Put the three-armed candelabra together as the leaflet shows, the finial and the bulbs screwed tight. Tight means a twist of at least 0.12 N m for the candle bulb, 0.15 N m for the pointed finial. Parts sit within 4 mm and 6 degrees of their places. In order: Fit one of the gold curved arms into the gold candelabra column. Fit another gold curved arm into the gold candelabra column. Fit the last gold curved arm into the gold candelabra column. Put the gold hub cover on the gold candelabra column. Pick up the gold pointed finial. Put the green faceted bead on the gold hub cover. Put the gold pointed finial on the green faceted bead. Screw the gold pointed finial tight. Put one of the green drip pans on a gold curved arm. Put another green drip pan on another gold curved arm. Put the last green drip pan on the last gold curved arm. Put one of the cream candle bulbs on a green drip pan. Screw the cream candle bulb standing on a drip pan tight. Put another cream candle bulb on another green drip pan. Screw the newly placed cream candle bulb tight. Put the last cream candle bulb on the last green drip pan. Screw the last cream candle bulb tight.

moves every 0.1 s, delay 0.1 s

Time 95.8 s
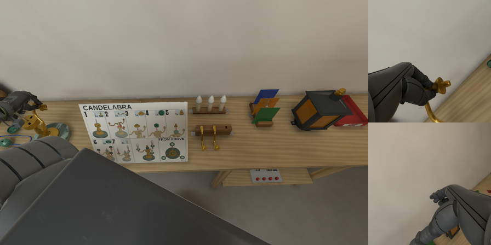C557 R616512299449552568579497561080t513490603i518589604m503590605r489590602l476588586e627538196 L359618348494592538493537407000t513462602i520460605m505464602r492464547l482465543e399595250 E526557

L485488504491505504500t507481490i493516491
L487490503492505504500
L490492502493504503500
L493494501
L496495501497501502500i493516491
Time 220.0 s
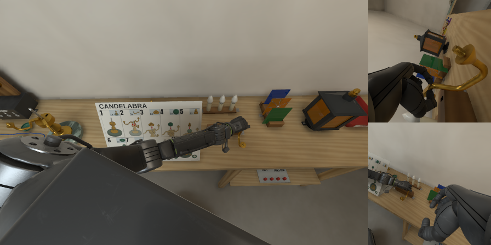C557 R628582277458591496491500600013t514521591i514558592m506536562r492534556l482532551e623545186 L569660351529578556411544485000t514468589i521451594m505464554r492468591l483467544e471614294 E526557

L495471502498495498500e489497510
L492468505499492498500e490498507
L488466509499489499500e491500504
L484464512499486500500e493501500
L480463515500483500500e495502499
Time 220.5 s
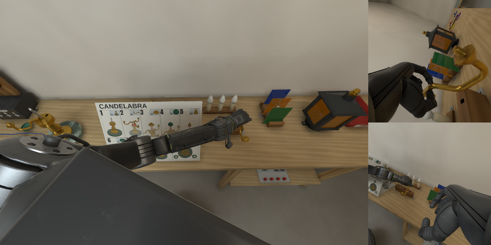C557 R628582277458591496491500600013t514521591i514558592m506536562r492534556l482532551e623545186 L567648353525579557414545475000t514468589i521451594m505464554r492468591l483467544e466613297 E526557

L478462516500482501500e498501498
L476462518500481501500e501501498
L476462518500480501500e503500499
L474462518500480501500
L472463519501481501500
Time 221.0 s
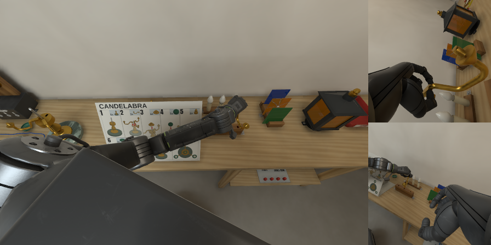C557 R628582277458591496491500600013t514521591i514558592m506536562r492534556l482532551e624545186 L558633361509579561423544454000t514468589i521451594m505464554r492468591l483467544e465613297 E526557

L469465519501481501500e498494510
L466466519502482501500e495492514
L463468519502482500500e493493513
L461470519502483500500e493496508
L458473519502484500500e493500501
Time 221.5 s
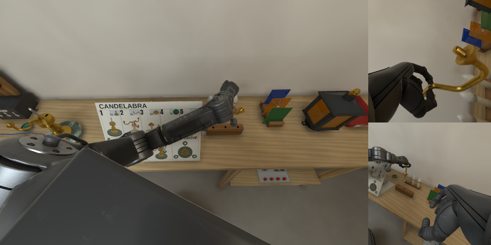C557 R628582277458591496491500600013t514521591i514558592m506536562r492534556l482532551e623545186 L546621367495578562434544439000t514468589i521451594m505464554r492468591l483467544e463611300 E526557

L456475518502485500500
L454478517502485500500
L453479517502486500500e491502497
L452480516502486501500e495506491
L451481514501487501500e498507488
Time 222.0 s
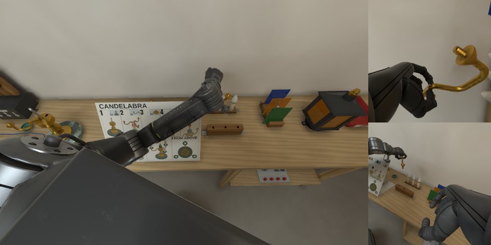C557 R628582277458591496491500600013t514521591i514558592m506536562r492534556l482532551e624545186 L527610375481576562450546427000t514468589i521451594m505464554r492468591l483467544e459612300 E526557

L450483511501487501500e501509485
L449485508500487501500e498507487
L449487506499487501500e497506488
L448488504498488501500e499506488
L448491501496488501500e496505489
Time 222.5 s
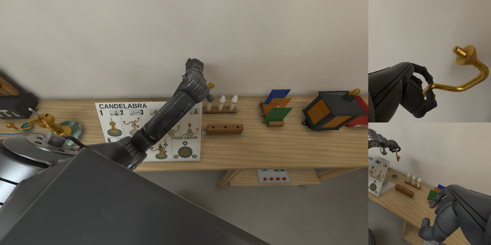C557 R628582277458591496491500600013t514521591i514558592m506536562r492534556l482532551e624545186 L507604379470576557463546419000t514468589i521451594m505464554r492468591l483467544e457615295 E526557

L448492499495489501500e493504491
L448494496495489501500e493504491
L448495495495490501500e496505489
L448496494494490501500e506507485
L448495493494491501500e516507483
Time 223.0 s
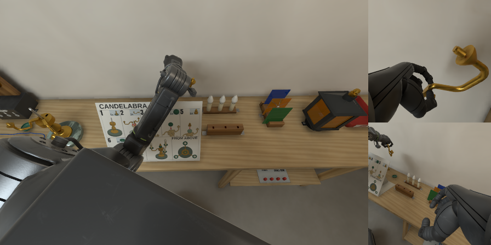C557 R628582277458591496491500600013t514521591i514558592m506536562r492534556l482532551e624545186 L487601378462579547474540412000t514468589i521451594m505464554r492468591l483467544e455617291 E526557

L448496493493491502500e525507482
L448497493494491502500e529505484
L448497493494490502500e531502488
L448497493494490501500e532499493
L448497492493490501500e532496498
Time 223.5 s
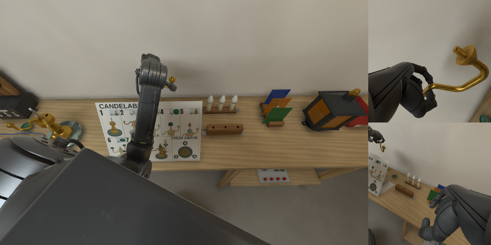C557 R628582277458591496491500600013t514521591i514558592m506536562r492534556l482532551e624545187 L466600375456582536485532407000t514468589i521451594m505464554r492468591l483467544e463619284 E526557

L448497492493490501500e532493503
L449497492493490502500e531491507
L449497493493491502500e529489512
L449498493493491502500e526487516
L449498493494491501500e522485520
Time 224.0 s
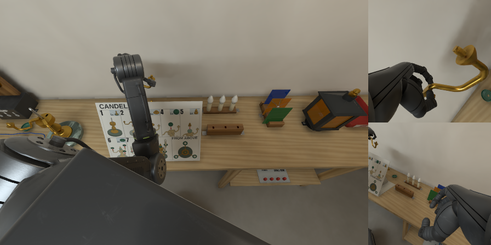C557 R628582277458591496491500600013t514521591i514558592m506536562r492534556l482532551e624545187 L448599372451584523496524403000t514468589i521451594m505464554r492468591l483467544e475616286 E526557

L450498493494491501500e518485522
L452497493494491501500e513484524
L460498494495493501500e509486522
L469498496496494501500e506489518
L481499497e503493511
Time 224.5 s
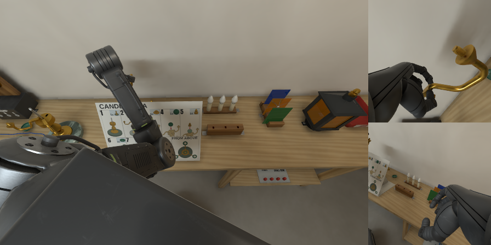C557 R628582277458591496491500600013t514521591i514558592m506536562r492534556l482532551e624545186 L428598369448585510508516402000t514468589i521451594m505464554r492468591l483467544e481611294 E526557

hold
hold
hold
hold
B500500496
B498501483
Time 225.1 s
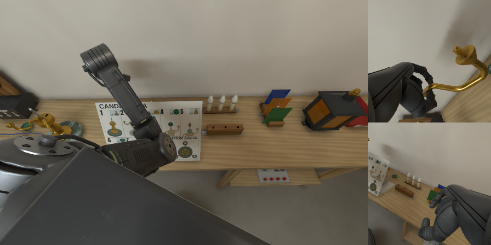C557 R628582277458591496491500600013t514521591i514558592m506536562r492534556l482532551e624545187 L424598368447585507510515402000t514468589i521451594m505464554r492468591l483467544e482609297 E526557

B497501466
B495502450
B494502440
B494502435
L498499499 B494502437
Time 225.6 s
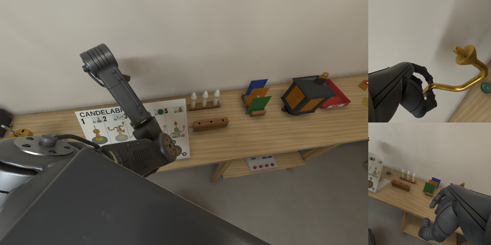C557 R628582277458591496491500600013t514521591i514558592m506536562r492534556l482532551e624544186 L424598368447585507510514402000t514468589i521451594m505464554r492468591l483467544e482609296 E526557

B495502445
B496502458
L498500501500500499500 B498501475
hold
L499500500
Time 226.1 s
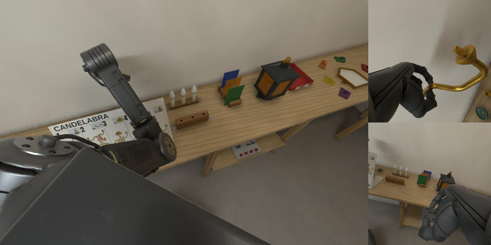C557 R628582277458591497491500600013t514521591i514558592m506536562r492534556l482532551e624545187 L424597368448585507510515402000t514468589i521451594m505464554r492468591l483467544e482609297 E526557

hold
hold
hold
L493500496501498500500e495503499
L486501494501495500500e488506497
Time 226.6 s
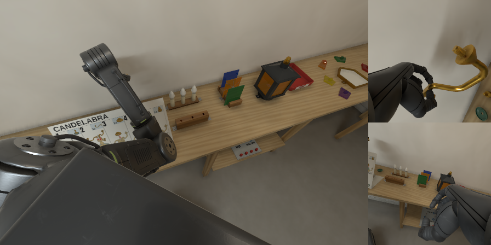C557 R628582277458591496491500600013t514521591i514558592m506536562r492534556l482532551e624545186 L424597368448585507510515402000t514468589i521451594m505464554r492468591l483467544e482609297 E526557

L477503491502491501500e479511494
L469504488503488501500e471513491
L460506484504484502500e465516488
L454506481504482503500e467513489
L451506480505480503500e478508493
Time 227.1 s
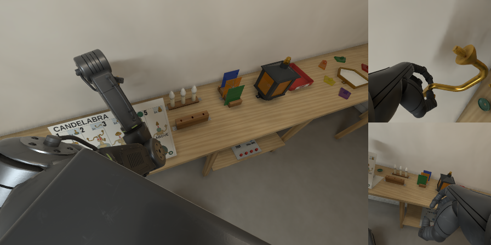C557 R628582277458591496491500600013t514521591i514558592m506536562r492534556l482532551e624545186 L414599364445584502524518405000t514468589i521451594m505464554r492468591l483467544e473613294 E526557

L450506479505480503500e490503498
L450507479505480503500e498499503
L450507479505480503500e497498505
L449507479505479503500
L449507479505479503500
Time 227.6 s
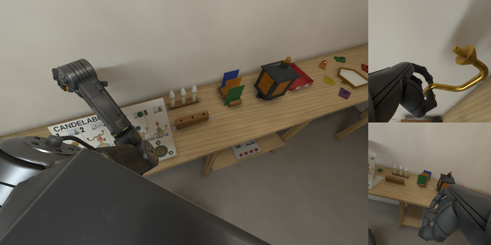C557 R628582277458591496491500600013t514521591i514558592m506536562r492534556l482532551e624545187 L396602356443582493546525415000t514468589i521451594m505464554r492468591l483467544e468615293 E526557

L449507479505479503500e481501503
L449508479505480503500e477501502
L448507478505479504500e476500503
L448507478505479504500
L449507479504479503500
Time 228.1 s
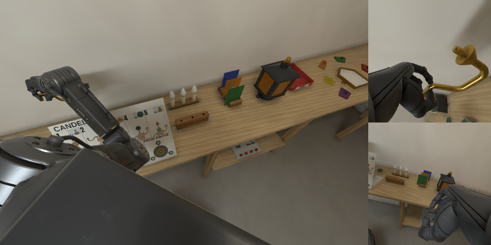C557 R628582277458591496491500600013t514521591i514558592m506536562r492534556l482532551e624545187 L376605347443580482567533434000t514468589i521451594m505464554r492468591l483467544e460615294 E526557

L449507479505480503500
L450507479505480503500
L451507479505480503500e478490515
L452508478504480502500e478488517
L454509478503481501500
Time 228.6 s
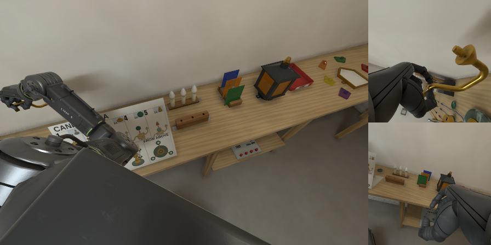C557 R628582277458591496491500600013t514521591i514558592m506536562r492534556l482532551e624545187 L354608338447579470582540460000t514468589i521451594m505464554r492468591l483467544e451612298 E526557

L457510478503481500500
L459511477503481499500
L460512477503482498500
L462512477502482497500
L464512477502483496500
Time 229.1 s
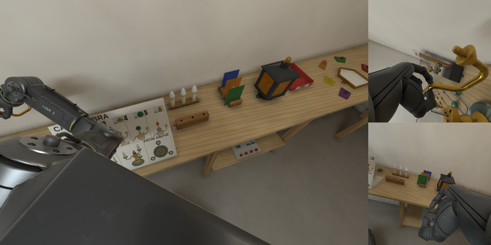C557 R628581277458591496491500600013t514521591i514558592m506536562r492534556l482532551e624545187 L337613328456581461590541485000t514468589i521451594m505464554r492468591l483467544e440607303 E526557

L466512477502483496500
L468513477502484496500
L469513477502484496500
L469513477502485496500
L469513477502485495500
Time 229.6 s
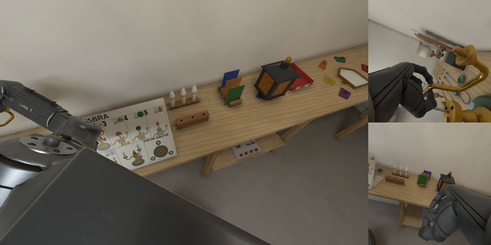C557 R628581277458591496491500600013t514521591i514558592m506536562r492534556l482532551e624545187 L324618319471584454593536507000t514468589i521451594m505464554r492468591l483467544e426600305 E526557

L470512478501485495500
L473511479501486495500
L478509483501489496500
L483506486502491498500
L490503491
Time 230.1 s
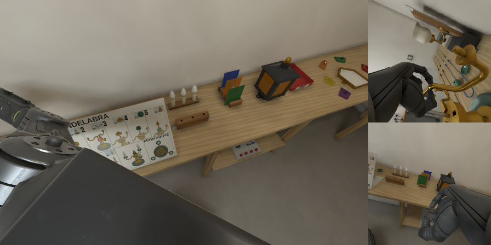C557 R628581277458591496491500600013t514521591i514558592m506536562r492534556l482532551e625545187 L313624311486585450592530525000t514468589i521451594m505464554r492468591l483467544e409588303 E526557

hold
hold
hold
hold
hold
hold
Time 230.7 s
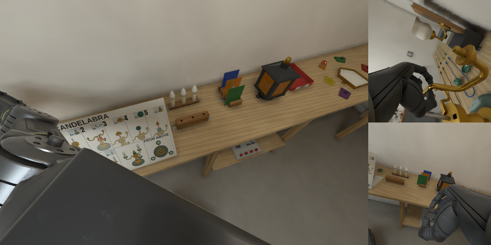C557 R628581277458591496491500600013t514521591i514558592m506536562r492534556l482532551e625545187 L312624309488586451591530529000t514468589i521451594m505464554r492468591l483467544e405584301 E526557

hold
L501499498
L502499498
hold
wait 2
L500499499
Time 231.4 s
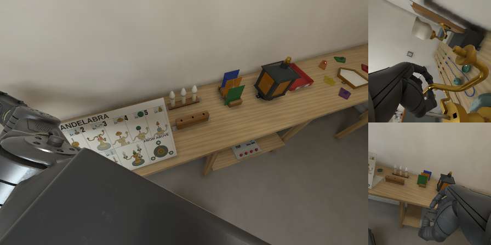C557 R629581277458591496491500600013t514521591i514558592m506536562r492534556l482532551e625545187 L312624309488586451591530529000t514468589i521451594m505464554r492468591l483467544e405584301 E526557

hold
L502501498500500500500
L505506496499500500500
L509512494
L512516492498499500500
L513518492498499500500
L512518492498499500500
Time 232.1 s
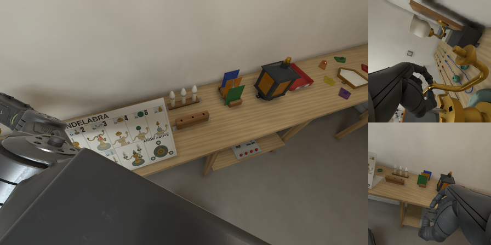C557 R628581277458591496491500600013t514521591i514558592m506536562r492534556l482532551e625545187 L315628308488585449591530529000t514468589i521451594m505464554r492468591l483467544e408588301 E526557

L509518493
L507516495499500500500
L504512496
hold
L501503498
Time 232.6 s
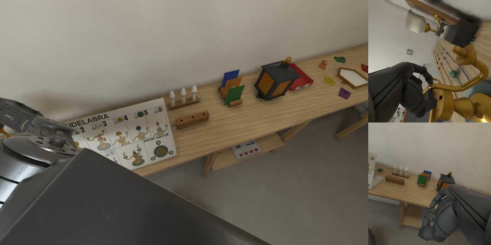C557 R628581277458591496491500600013t514521591i514558592m506536562r492534556l482532551e624545187 L318635306488584447591531528000t514468589i521451594m505464554r492468591l483467544e411592299 E526557

hold
L500500499
hold
hold
L499501499501500500500
L498503499
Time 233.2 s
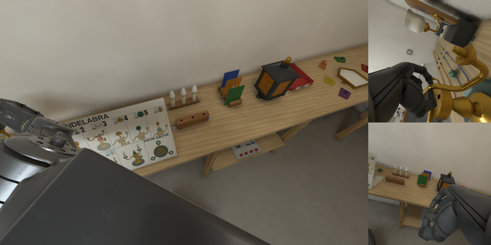C557 R628581277458591496491500600013t514521591i514558592m506536562r492534556l482532551e625545187 L318636306488584447591531528000t514468589i521451594m505464554r492468591l483467544e410592299 E526557

L498505499
L499505499
L499504499
L500503499
L500502499
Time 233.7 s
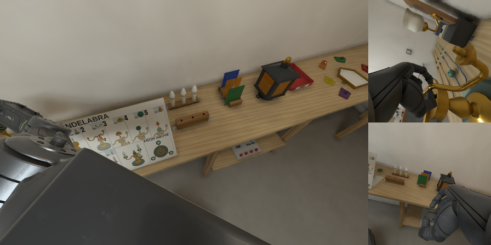C557 R628581277458591496491500600013t514521591i514558592m506536562r492534556l482532551e625545187 L318638306488584448591531529000t514468589i521451594m505464554r492468591l483467544e409592299 E526557

hold
L499501500501500501500r499496502
L498501501502500502500r498494503
L498501501502500503500r499494503
L498502501502501503500r499493504
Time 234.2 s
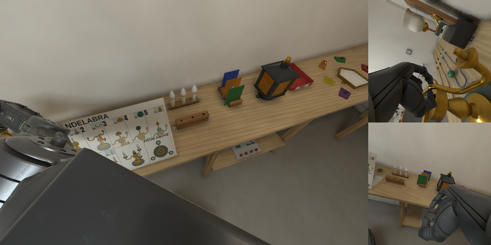C557 R628582277458591496491500600013t514521591i514558592m506536562r492534556l482532551e624545187 L317638306487585448590532529000t513468589i521451594m505464554r491465592l483467544e408591299 E526557

L499502500502501503500
L499502499503501503500i498508495r500497502
L500502498505500505500
L501503497506501507500
L502503497506501506500
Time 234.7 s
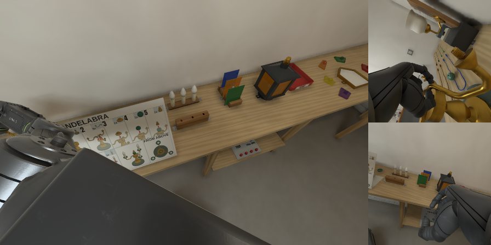C557 R628582277458591496491500600013t514521591i514558592m506536562r492534556l482532551e624545187 L317639307482586451589535529000t513466587i522450595m505464554r491461594l483467544e410593298 E526557

Lr501506497
L500502498i497507496
hold
Lr501506498
Li497508495r500503500
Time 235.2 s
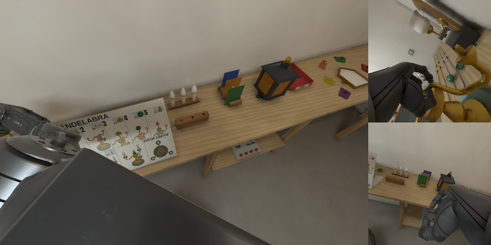C557 R628581277458591496491500600013t514521591i514558592m506536562r492534556l482532551e624545187 L317639306478587455587538530000t514466587i522449595m505464554r491467591l483467544e414597297 E526557

Lr500499502
L501498498
hold
L502498498r500495501
L502498498
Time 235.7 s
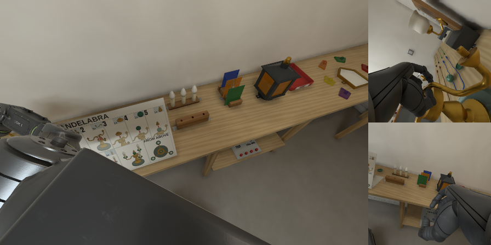C557 R628581277458591496491500600013t514521591i514558592m506536562r492534556l482532551e624545187 L318640306478587455588538530000t514465587i522449595m505464554r491469592l483467544e414597297 E526557

Lr500495500
Lr499495501
Lr499494503
Li498508495r499492505
hold
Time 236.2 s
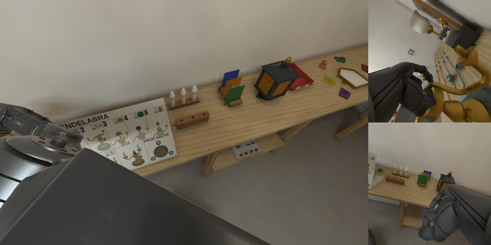C557 R628581277458591496491500600013t514521591i514558592m506536562r492534556l482532551e625545186 L318639306478587455587538530000t514465587i522448595m505464554r491465591l483467544e415598297 E526557

L501499498500500501500
L501499498500500503500r500503501
L502499498500500506500r501505500
L502499498500500508500
L502499498500500508500r501502499
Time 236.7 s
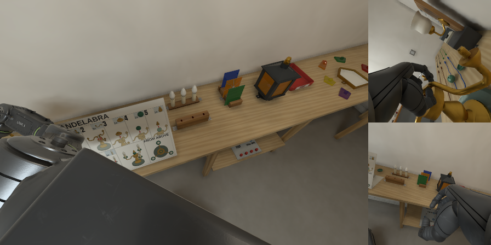C557 R628581277458591496491500600013t514521591i514558592m506536562r492534556l482532551e625545187 L319639306475586455586541530000t514464587i523448594m505464554r491466593l483467544e415599297 E526557

L502500499499500506500r500499500
Lr499498500
Lr500497501
Lr499496501
Lr500498500
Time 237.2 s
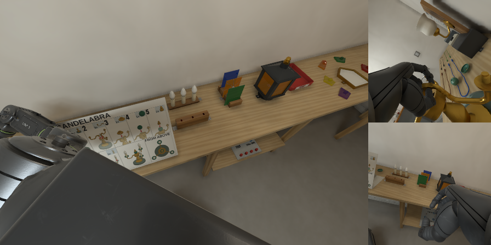C557 R628581277458591496491500600013t514521591i514558592m506536562r492534556l482532551e624545187 L319639306469583454583547530000t514465587i523448594m505464554r491465593l483467544e417601296 E526557

hold
L499497499
L498491500500499498500r500501500
L498486502500498497500
L497482503500497496500
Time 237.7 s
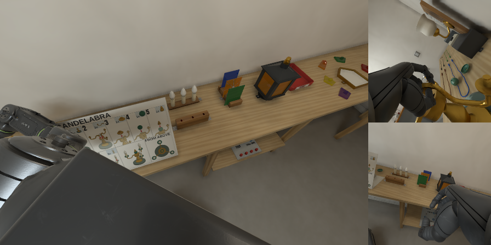C557 R628581277458591496491500600013t514521591i514558592m506536562r492534556l482532551e624545187 L318638306470583453583547530000t514465587i523449594m505464554r491465592l483467544e417600296 E526557

L497480504500496496500r500500501
L497478504499497496500
L499477505499498496500
L501476507500500497500e502491512
L505476510500503498500r500499500
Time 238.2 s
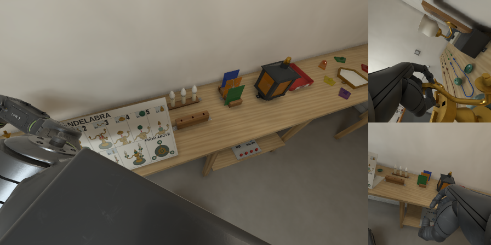C557 R628581277458591496491500600013t514521591i514558592m506536562r492534556l482532551e624545187 L318631308476584452584543533000t514465587i523449594m505464554r491465593l483467544e414596299 E526557

L510477512501506499500
L514478515501509500500
L517478517502511502500
L519478519503513502500r500501500
L521477519503514503500r500501499
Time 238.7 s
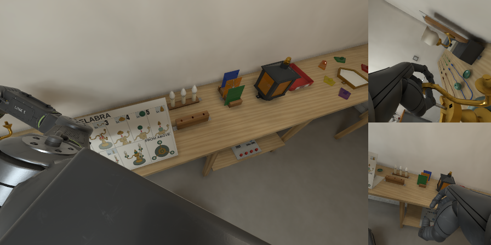C557 R628582277458591496491500600013t514521591i514558592m506536562r492534556l482532551e624545187 L322621315472585455588542524000t514465587i523449594m505464554r491464593l483467544e420598303 E526557

L522477520503515503500
L522477520502515503500r500501499
L521477520502515503500
L521477520503515503500r500500501
L519479519503514503500
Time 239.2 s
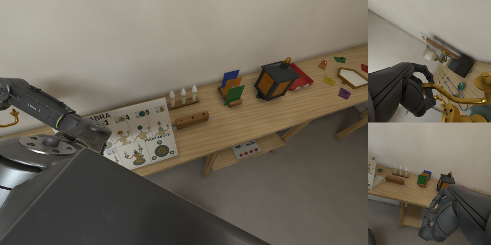C557 R628582277458591496491500600013t514521591i514558592m506536562r492534556l482532551e624545187 L330612324460585465589545507000t514465587i523449594m505464554r491466592l483467544e432603305 E526557

L518481517503513503500
L514484514502511502500
L511487510501508502500
L507491506501505501500
L504495503
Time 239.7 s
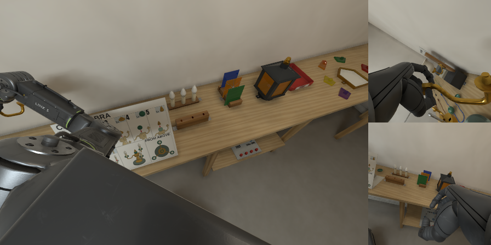C557 R628582277458591496491500600013t514521591i514558592m506536562r492534556l482532551e624545187 L336605330453584475588548494000t514465587i523449594m505464554r491465593l483467544e439605305 E526557

hold
hold
hold
L506498503500502500500
L514496508500504500500
L525494515499506501500
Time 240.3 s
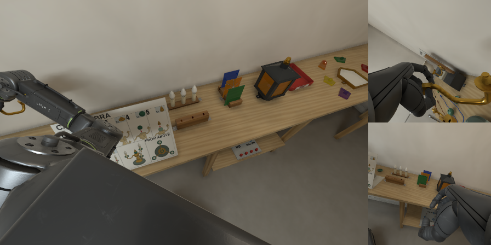C557 R628582277458591496491500600013t514521591i514558592m506536562r492534556l482532551e624545187 L337605331452584476588548493000t514465587i523449594m505464554r491465593l483467544e440606305 E526557

L533492520499508501500
L539490523498509502500
L542489525498510502500
L543490525498511501500
L543490526499511501500
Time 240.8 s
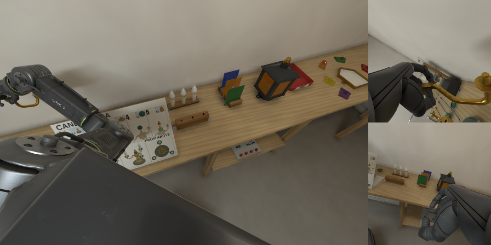C557 R628582277458591496491500600013t514521591i514558592m506536562r492534556l482532551e624545187 L348602339448583479586549484000t514465587i523449594m505464554r491465593l483467544e449607305 E526557

L543490526499511501500
L543490526499511501500
L542490526498511501500
L542489526498510502500
L542490526498510502500
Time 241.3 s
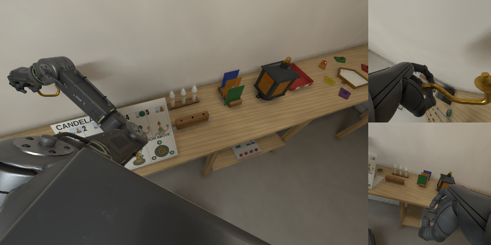C557 R628582277458591496491500600013t514521591i514558592m506536562r492534556l482532551e624545187 L366598350444582486581550470000t514465587i523449594m505464554r491465593l483467544e460608305 E526557

L543490525499511501500
L543492525499512501500
L543493525499512501500
L544495524499513501500
L544497524499514501500e513504491
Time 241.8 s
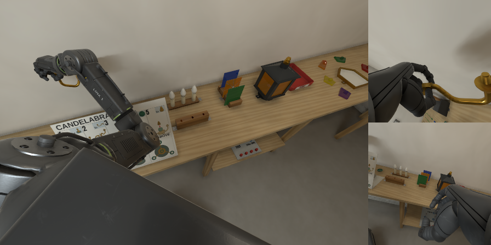C557 R628582277458591496491500600013t514521591i514558592m506536562r492534556l482532551e624545186 L385594362440580493573551455000t514465587i523449594m505464554r491465593l483467544e469608304 E526557

L544500523499515501500e506508487
L544502522499515500500e498511485
L544505521500516500500e495511484
L544507520500517500500e497510484
L544509519500518499500e493511483
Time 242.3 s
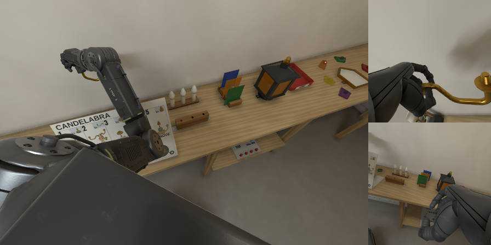C557 R628582277458591496491500600013t514521591i514558592m506536562r492534556l482532551e624545186 L401593371438579503563552442000t514465587i523449594m505464554r491465593l483467544e472611299 E526557

L544511519500518499500e493510484
L544512518500519499500e496509485
L544513518500519499500e493508486
L544513518500520499500e489508488
L544513519500519499500e482507490
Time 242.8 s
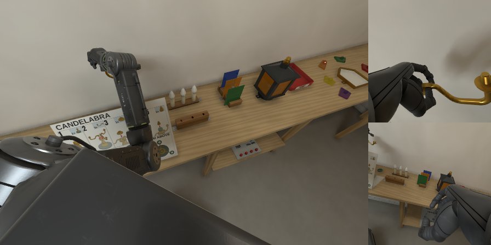C557 R628582277458591496491500600013t514521591i514558592m506536562r492534556l482532551e624545186 L421598381441579519545552427000t514465587i523449594m505464554r491465593l483467544e470614293 E526557

L544514518500520499500e475507493
L544514518501520499500e469505496
L544514517501520499500e465503498
L541513515500519499500e465500501
L529510510e474499502
